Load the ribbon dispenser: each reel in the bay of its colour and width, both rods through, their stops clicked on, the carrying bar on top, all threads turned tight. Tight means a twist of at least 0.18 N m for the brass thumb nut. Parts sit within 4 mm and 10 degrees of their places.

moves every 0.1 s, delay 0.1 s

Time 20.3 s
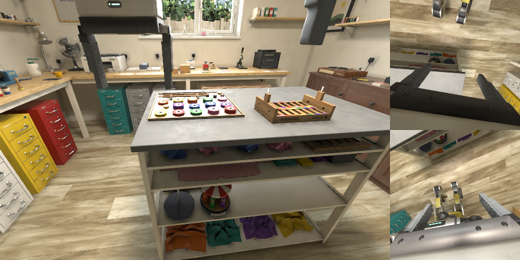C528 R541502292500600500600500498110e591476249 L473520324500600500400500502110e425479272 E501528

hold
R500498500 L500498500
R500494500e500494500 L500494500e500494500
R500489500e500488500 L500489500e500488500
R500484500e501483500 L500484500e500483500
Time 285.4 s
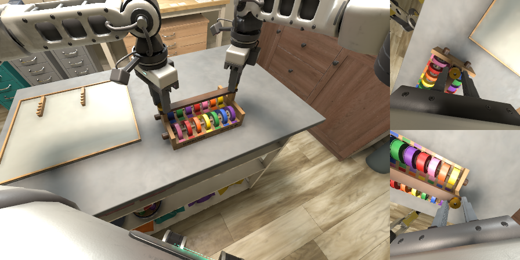C552 R529581355500600500528500596032e559518290 L477581331500600500418500558032e407530313 E518552

R500500500500445500500 L500500500500445500500
R500500500500445500500e501502500 L500500500500445500500e500498500
R501500500500445500500 L500500500500445500500
R500500500500444500500 L500500500500445500500
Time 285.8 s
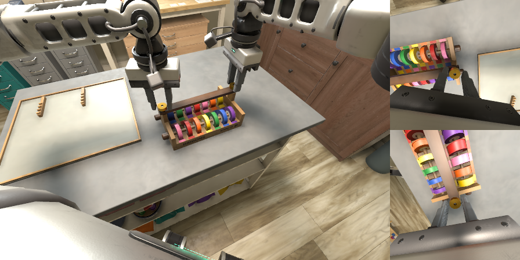C552 R529581355500600500447500585032e560519290 L477581331500600500403500478032e407529313 E518552

R500500500500445500500 L500500500500445500500
R500500500500445500500 L500500500500445500500
R500500500500445500500e501502500 L500500500500444500500e499497499
R500500500500445500500 L500500500500444500500
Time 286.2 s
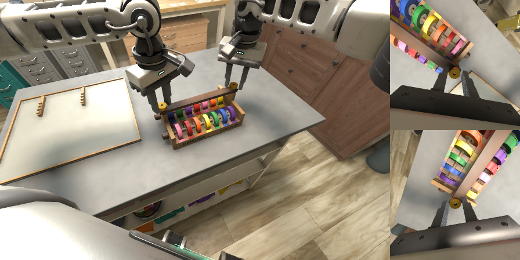C552 R529581355500600500401500517032e560520290 L477581331500600500452500412032e407529313 E518552

R500500500500445500500 L500500500500445500500
R500500500500445500500 L500500500500445500500
R500500500500445500500 L500500500500445500500
R500500500500445500500 L500500500500445500500e500498499
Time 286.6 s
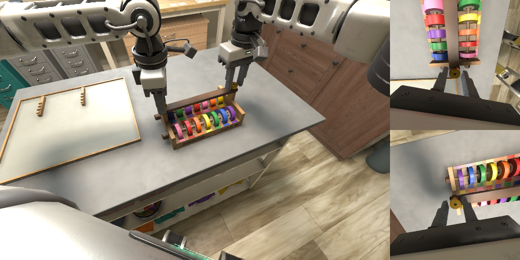C552 R529581355500600500416500446032e561521290 L477581331500600500524500403032e407529313 E518552

R500500500500445500500 L500500500501445500500
R500500500500445500500 L500500500501445500500
R500500500500445500500 L500500500500445500500
R500500500500445500500e500500500 L500500500500445500500e500497500
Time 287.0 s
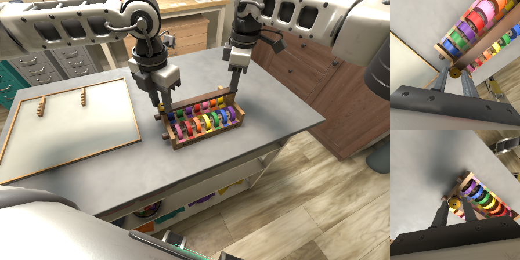C552 R529581355500600500485500401032e561522290 L477581331500600500589500454032e407529313 E518552

R500500500500445500500 L500500500500445500500
R500499500500444500500 L500499500500445500500
R500500500500444500500 L500500500500445500500
R500500500500445500500 L500500500500445500500
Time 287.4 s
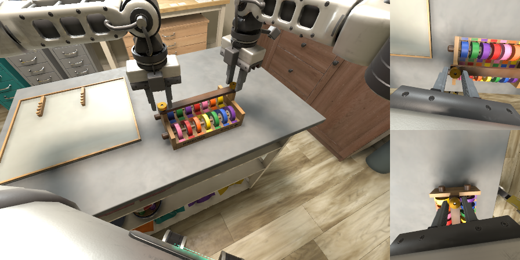C552 R529580355500600500572500431032e561523290 L477580332500600500589500545032e407528313 E518552

R500500500500445500500 L500500500500445500500e500498500
R500500500500445500500 L500500500500445500500
R500501500500458500500 L500500500500457500500
R500501500500480500500 L500500500500480500500
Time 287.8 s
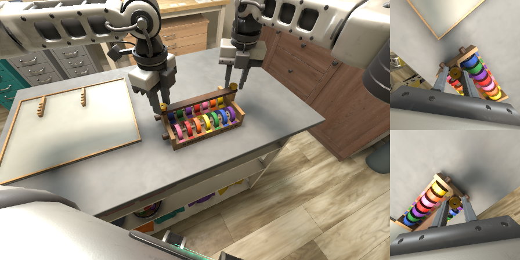C552 R529581355500600500600500505032e562524290 L477581331500600500528500596032e407529313 E518552

L500500500500495500500
hold
hold
hold
hold
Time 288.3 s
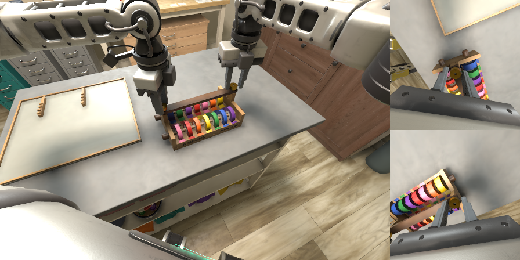C552 R529581355500600500599500515032e562524290 L477581331500600500518500598032e407529313 E518552

L500501500
R500501500
hold
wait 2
R500500500500500500485 L500500500500500500485
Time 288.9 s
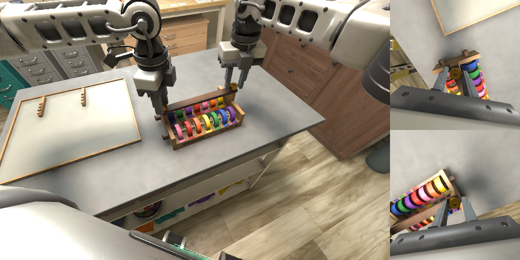C552 R529582355500600500599500514032e562524290 L477581331500600500518500598032e407529313 E518552

hold
hold
hold
R500500500500513499500 L500500500500513500500
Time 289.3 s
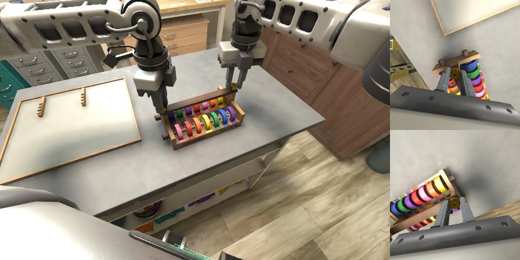C552 R529582355500600500599500514025e562524290 L477581332500600500518500598023e407529313 E518552

R500500500500536500490 L500500500500536500500
R500500500500552500500 L500500500500552500490e499499499
R500500500500556500500 L500500500500557500500
R500500500500557500500 L500500500500557500500
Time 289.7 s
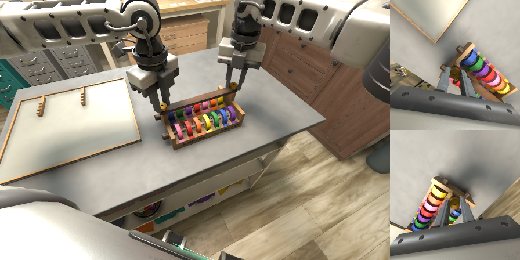C552 R529581355500600500586500448025e561523290 L477581332500600500577500564023e407528313 E518552

R500499500500557500500 L500500500500557500500
R501499500500557500500 L500500500500557500500e501498500
R501499500500557500500 L499500500500557500500
R501499500500557500500 L499500500500557500500
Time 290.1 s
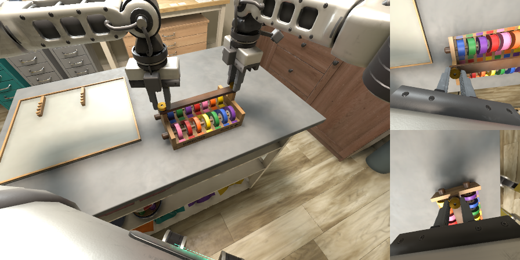C552 R529581355500600500526500404025e561523290 L477581332500600500600500493023e407528312 E518552

R501499500500557500500 L499500500500557500500
R501499499500558500500 L499500500500557500500
R501499499500558500500 L499500500500557500500e501499500
R501499500500557500500 L499500500500557500500
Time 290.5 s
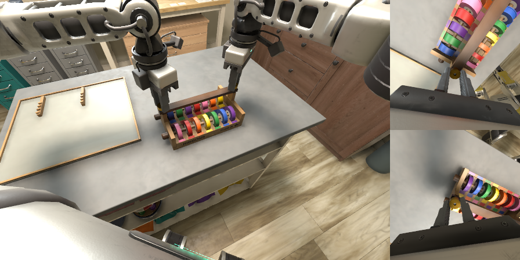C552 R529581355500600500434500425025e561522290 L477581331500600500550500413023e407529312 E518552

R501499500500557500500 L499500500500557500500
R500499500500557500500 L499500500500557500500
R500499499500557500500 L499500500501557500500e499498499
R500499499500557500500 L499500500501557500500
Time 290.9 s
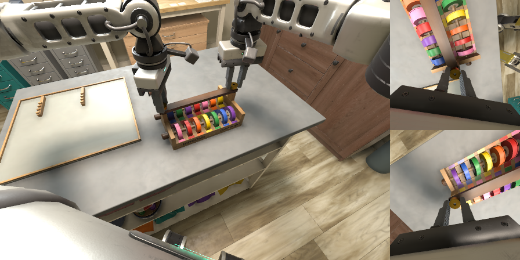C552 R529581355500600500400500502025e561521290 L477581331500600500465500406023e407529312 E518552

R500499500500557500500 L499500500500557500500
R500499500500557500500 L499500500500557500500
R500499500500557500500 L499500500500557500500
R499499500500558500500 L500500500500558500500
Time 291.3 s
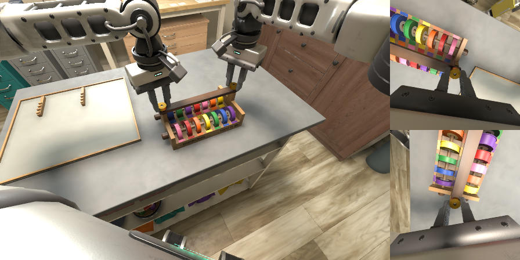C552 R529581355500600500437500578024e560520290 L477581332500600500406500465024e407530312 E518552

R499499500500557500500 L500500500500559500490e500498501
R499499500500557500500 L500500500500558500490
R499499500500559500500 L500500500500558500490
R499500501500546500490 L500500500500545500490
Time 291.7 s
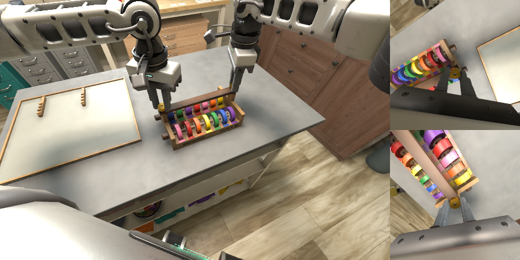C552 R529581355500600500508500600025e560520290 L477581332500600500408500540025e407530313 E518552

R500500501500522500490 L500500500500522500490
R500500500501506500490 L500500500500506500490
R501500500501500500490 L500500500500501500490
R501500500500499500490
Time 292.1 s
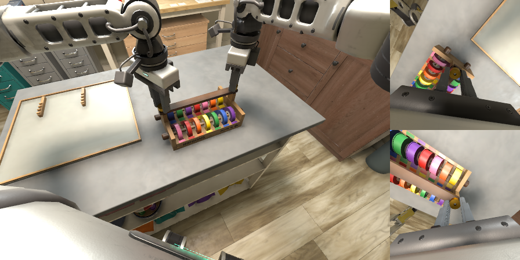C552 R529581355500600500538500592023e560519290 L477581331500600500424500565025e407530313 E518552

hold
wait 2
R501500500500499500521 L500500500500500500520
hold
R500500500
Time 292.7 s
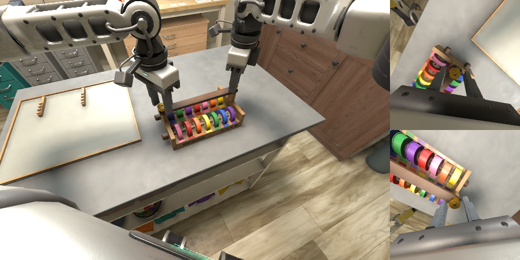C552 R529581355500600500538500593044e560519290 L477581331500600500424500565045e407530313 E518552

hold
R499494500 L499494500
R500484499 L499483499
R505475497e504482496 L498475494
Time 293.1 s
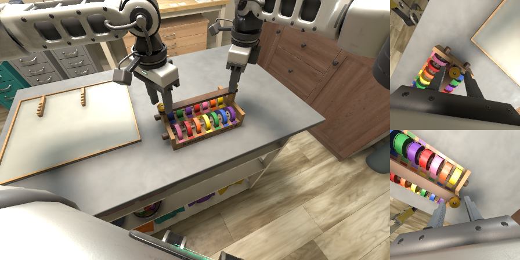C552 R529579355500600500537500593044e560519290 L476579331500600500424500565045e407530312 E518552

R513471495 L496471487e495485496
R520471492 L492471480e491485493
R526473490 L490473474
R526477490 L490477474
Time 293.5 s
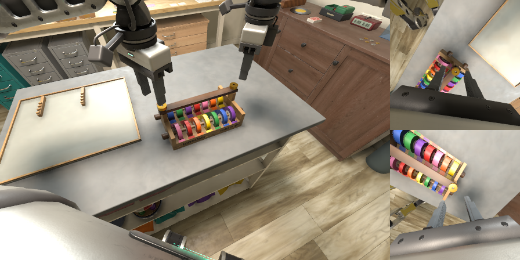C552 R538565352500600501537500593044e568508286 L473565323500600500424500565045e403523310 E518552

R521482491 L491482479
R513489495 L494489487
R506496498 L498496494
hold
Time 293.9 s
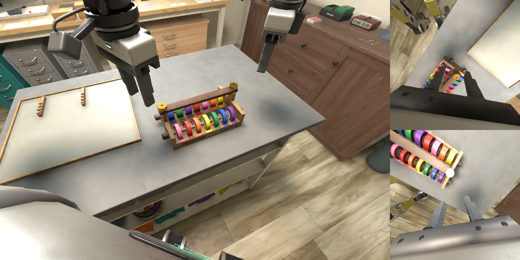C552 R544560349500600500537500593044e574504284 L471560317500600500424500565045e401521308 E518552

hold
hold
hold
hold
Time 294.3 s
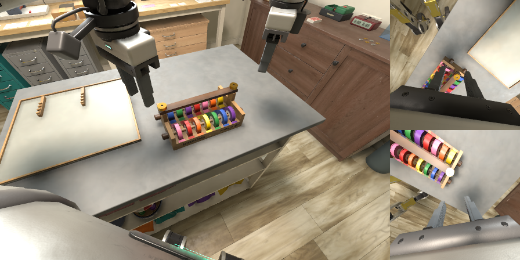C552 R544560349500600500537500593044e574504283 L471560316500600500424500565045e401521308 E518552

hold
hold
hold
hold
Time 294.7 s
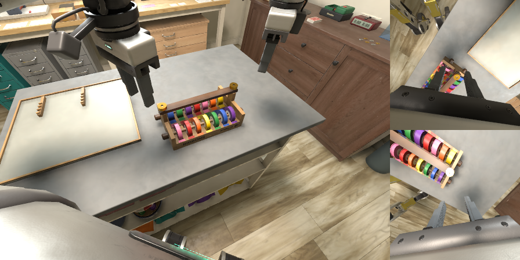C552 R544560349500600500537500593044e574504283 L471560317500600500424500565045e401521308 E518552

done
